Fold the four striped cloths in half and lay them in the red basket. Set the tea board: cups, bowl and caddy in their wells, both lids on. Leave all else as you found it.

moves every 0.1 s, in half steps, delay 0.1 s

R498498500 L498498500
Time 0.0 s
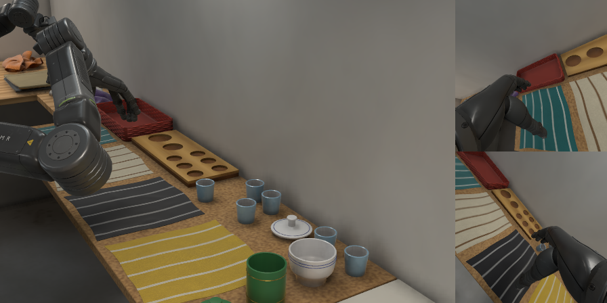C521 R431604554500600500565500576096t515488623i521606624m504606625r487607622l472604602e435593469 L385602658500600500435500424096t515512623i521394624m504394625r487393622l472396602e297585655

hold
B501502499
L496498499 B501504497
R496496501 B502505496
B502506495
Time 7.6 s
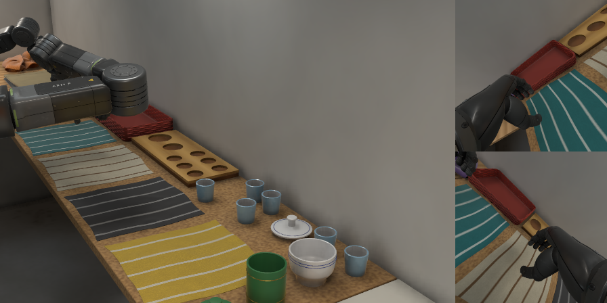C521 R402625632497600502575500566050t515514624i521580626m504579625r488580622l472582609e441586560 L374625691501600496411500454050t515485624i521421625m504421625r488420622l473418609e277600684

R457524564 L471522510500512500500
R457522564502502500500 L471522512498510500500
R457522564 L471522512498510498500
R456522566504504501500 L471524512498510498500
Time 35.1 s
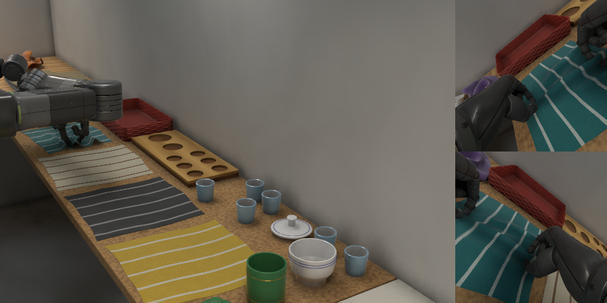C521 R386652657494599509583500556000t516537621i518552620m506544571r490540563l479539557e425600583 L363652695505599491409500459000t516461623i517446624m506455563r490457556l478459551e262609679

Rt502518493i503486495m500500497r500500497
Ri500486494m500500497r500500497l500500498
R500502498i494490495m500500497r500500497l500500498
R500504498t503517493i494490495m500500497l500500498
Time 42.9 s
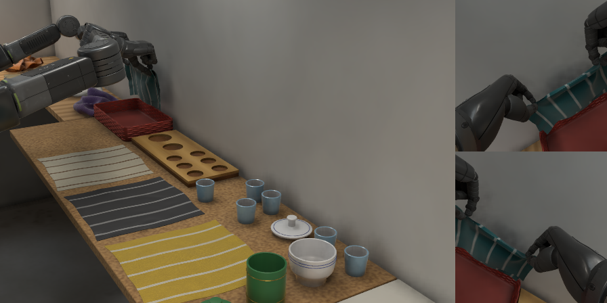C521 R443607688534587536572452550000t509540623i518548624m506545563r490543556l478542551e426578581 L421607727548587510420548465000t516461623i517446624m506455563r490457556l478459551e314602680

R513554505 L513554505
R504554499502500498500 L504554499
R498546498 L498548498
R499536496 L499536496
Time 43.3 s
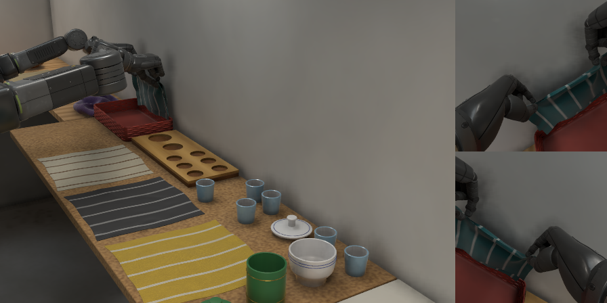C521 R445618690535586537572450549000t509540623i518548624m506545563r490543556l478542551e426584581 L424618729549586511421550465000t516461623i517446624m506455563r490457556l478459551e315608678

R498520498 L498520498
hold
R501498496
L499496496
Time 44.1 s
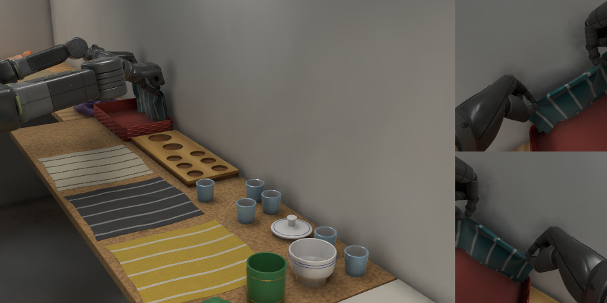C521 R445622690535586537571450549000t509540623i518548624m506545563r490543556l478542551e426586581 L424622729550586511421550465000t516461623i517446624m506455563r490457556l478459551e314609678

hold
hold
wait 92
R497502495 L495502495
R491508494498502502500 L490508492498500502500
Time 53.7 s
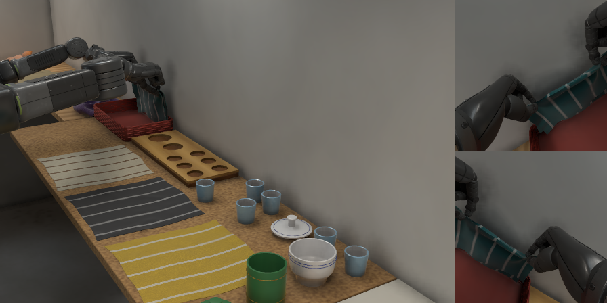C521 R445622690535586537571450549000t509540623i518548624m506545563r490543556l478542551e426586581 L424622728550586511421550465000t516461623i517446624m506455563r490457556l478459551e314610678

R486516491497502503500 L484516488497498505500e487502505
R480520487494500507500 L481518485496498507500e484500507
R479524485494500507500 L479520485496500509500
R479522485494500509500e502516500 L477522485494500509500
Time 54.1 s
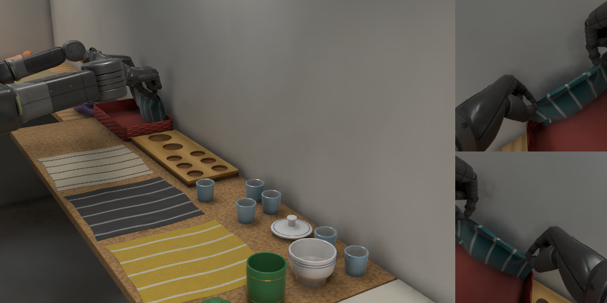C521 R441627688532589534574455550000t509540623i518548624m506545563r490543556l478542551e426587581 L420627726545589509419545463000t516461623i517446624m506455563r490457556l478459551e310610679

R479522485494500509500 L477522485493500511500
R479522485493500511500 L477522485495500511500
R477520485493500511500 L477518483495500513500
R477520485491502512500 L475520482495500513500
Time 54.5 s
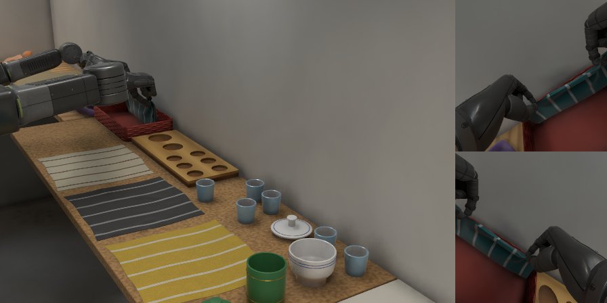C521 R437631686526592530576461552000t509540623i518548624m506545563r490543556l478542551e427589581 L416632724539592506416538462000t516461623i517446624m506455563r490457556l478459551e306611680

R477520485491502512500 L477520485495500513500
R477520485491500512500 L477520485495502513500
R475520484493500511500 L477520485493500513500
R477520483493500511500 L477518485493500513500
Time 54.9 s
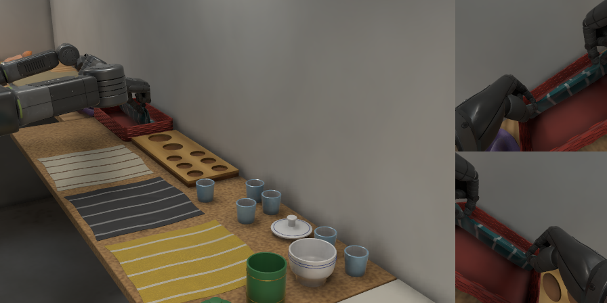C521 R432637682518595524579472554000t509540623i518548624m506545563r490543556l478542551e427590581 L410637721530595501413528460000t516461623i517446624m506455563r490457556l478459551e304612681

R477520485493500513500 L477520483495500513500
R477520485491500512500 L477520483495500513500
R477520485491500512500 L477520485495500513500
R477520485493500511500 L476520486495500513500
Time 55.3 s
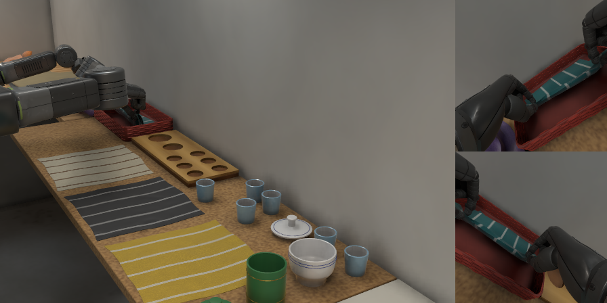C521 R427641680510598519581481555000t509540623i518548624m506545563r490543556l478542551e427592581 L405641718522598498411519459000t516461623i517446624m506455563r490457556l478459551e302612681

R480516487494500509500 L480516487495500511500
R486512489496500507500 L486512489496500507500
L492504492
R497500495500500502500
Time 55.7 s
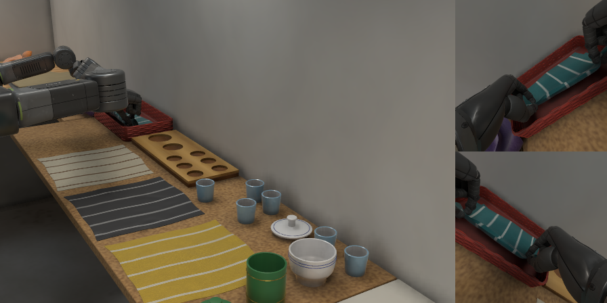C521 R424644678506598516582486555000t509541623i518548624m506545563r490543556l478542551e427593581 L403644717517598496410514459000t516461623i517446624m506455563r490457556l478459551e300613681

hold
hold
R500498498
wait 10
Rt509528487i505475486 Lt503474488
Rt508517493i503486492m500500503r500499502l500499501 Lt502483493i503516492m500500502r500501502l501500501
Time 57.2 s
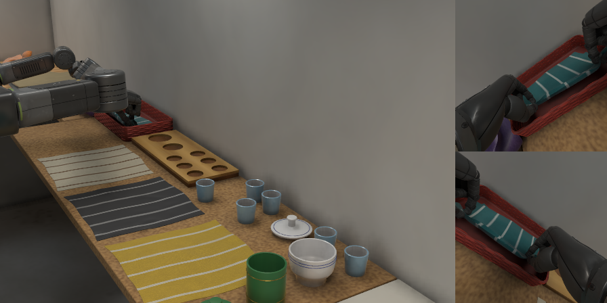C521 R424644678506598516582486556000t509541623i518548624m506545563r490543556l478542551e427593581 L403644717517598496410514459000t516461623i517446624m506455563r490457556l478459551e300613681

Rt506499499i499505499m500500506r500498506l501498506 Lt500500499i500499499m500501507r500502507l501502505
Rt506487501i498517501m500499510r500499506l500499506 Lt498511501i497488501m500502509r500502508l500501505
Rt507485502i498518501r500499504l500499504 Lt498514501i494485501m500501508r500501506l500501504
Rt504488502i498515502m500499504r500500502l500500502 Lt499512502i496488501m500500505r500500504
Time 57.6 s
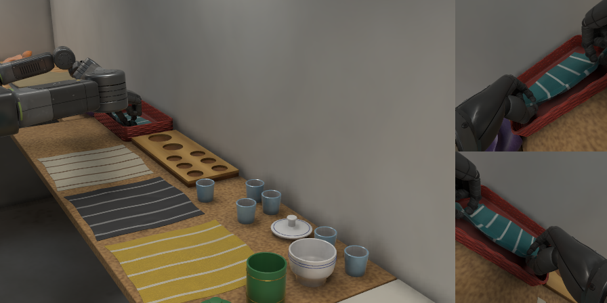C521 R424644678506598516582486556011t515528624i515565625m506544573r490541562l478540557e427593581 L403644717517598496410514459011t515471624i517434625m506457573r490460564l478460556e300613681

Rt501496501i499505501m500500502r500500502l500500502 Lt499504501i498496500l500500502
Rr500500502 Li499500500
Rr500500502 Ll500500502
Ri500499500l501499501
Rr500499501
Rr500499501 Ll501501501
hold
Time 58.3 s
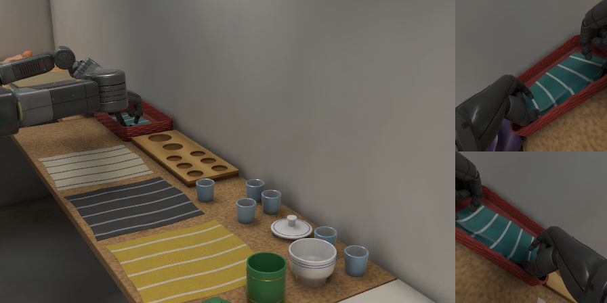C521 R424644678506599516582486556014t515527625i515567626m506544574r490540566l479539559e427593581 L403644717517598496410514459013t515473625i515433625m506457574r490460566l479461560e300612681

hold
R502486498500500502500 L502486498500500502500
R504474499 L504472499499502504500t501500499
R506456499499500504500 L506454499499502506500
R503448497497500505500 L504446499499502506500e522464503
R499440496497500505500 L499440496499500506500t500500501
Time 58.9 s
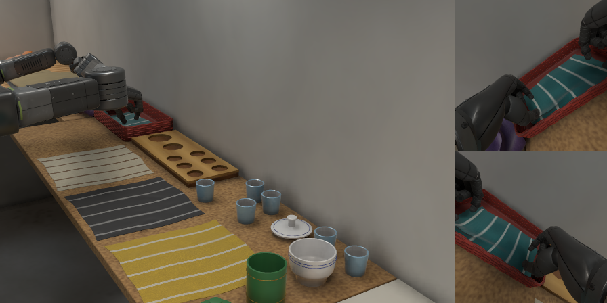C521 R425637678503599515582489556014t515527625i515567626m506544574r490540566l479539559e427589581 L403637717514599495409511460013t516473624i515433625m506457574r490460566l479461560e303608682

R491440494497500505500 L493440494499500506500
R484442490497500505500 L484442488497500505500
R479446485497500505500 L480446487497500505500
R479454485497500503500 L479454485
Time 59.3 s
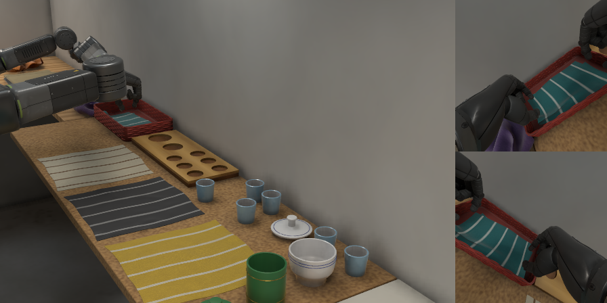C521 R422626677500599513583493556014t515527625i515567626m506544574r490540566l479539559e427583581 L401626716510599493409507459013t515473625i515433625m506457574r490460566l479461560e304602682

R483466486497500503500 L483464486499500504500
R490480492 L488480491
hold
hold
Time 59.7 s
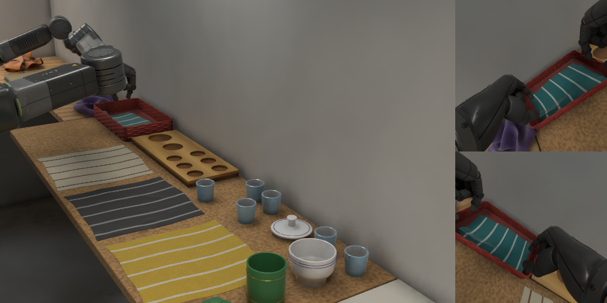C521 R420622676498599512583495556014t515527625i515567626m506544574r490540566l479539559e427581581 L398622714509599492409505459013t515473625i515433625m506457574r490460566l479461560e302600683

hold
L501496496
hold
hold
L501496496
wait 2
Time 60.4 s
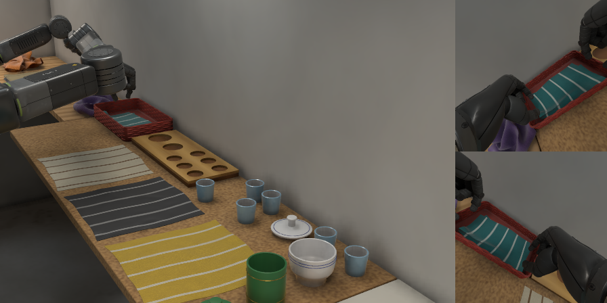C521 R420622676498599512583495556014t515527625i515567626m506544574r490540566l479539559e427581581 L398622714509599492409505459013t515473625i515433625m506457574r490460566l479461560e302600683

hold
R507504506500496500500t500506500i501494500 L508504500500504500500t500495499i500504500
R515512514500492502500t500509498i501490498m500500499 L518510504500508502500
R527522525497488503500t499502500i500496500m499500500 L530522511499512504500i500505500
R532530530497484503500t500504499i500495499m500500499 L538530515499514504500t500498499i500503499
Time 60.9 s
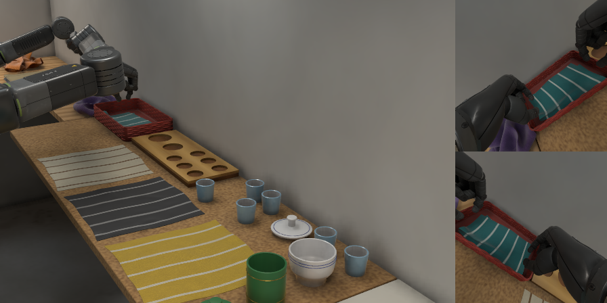C521 R423625679496599510579497561005t515532624i516561625m506544574r490540566l479539559e426583581 L402625716507599491406503465006t516468624i515437625m506457574r490460566l479461560e307600682

R530534531497484503500t501512496i502488496m500500498r500501498l500500498 L538536515499514504500t501489497i502511497m500500498r500500498l500499498
R524538528499486504500t500500501i500501500m500500501r500500501l500500501 L532538511499512504500t500501500i500501500m499500500r500500499l500499500
R520538521500490502500t499496501m500500501r500500501l500500501 L524538510501510504500t500494498i501507498m500500499r500500499l500500499
R517540516500492500500 L519540506502508502500t499505502i499496502m500500501r500500501l500501501
